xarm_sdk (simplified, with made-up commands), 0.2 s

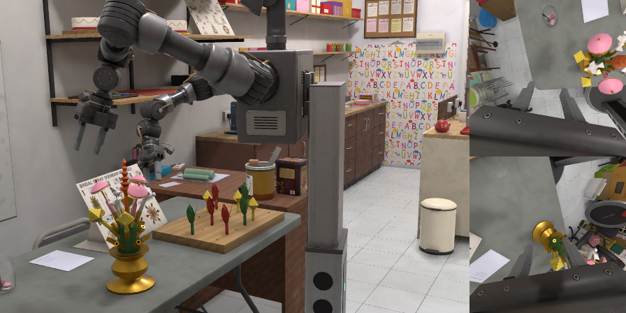R 528 -86 301, -26 50 -82, -82 34 47, 57. L 534 341 498, 29 16 -94, -58 -76 -31, 51. Base. Camera -302 1735 769, 27 -94 -19, -96 -27 -2
right.set_servo_cartesian([527.8, -86.0, 301.5, 150.4, 18.6, -123.0])
right.set_gripper_position(437)
left.set_servo_cartesian([534.3, 340.6, 498.0, -161.9, -7.1, -39.8])
left.set_gripper_position(391)
base.move(0.0, 0.0, 0.0)

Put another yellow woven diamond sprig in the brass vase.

right.set_servo_cartesian([502.0, -134.2, 295.7, 151.7, 14.7, -125.1])
left.set_servo_cartesian([534.3, 341.4, 497.7, -161.8, -7.1, -39.7])
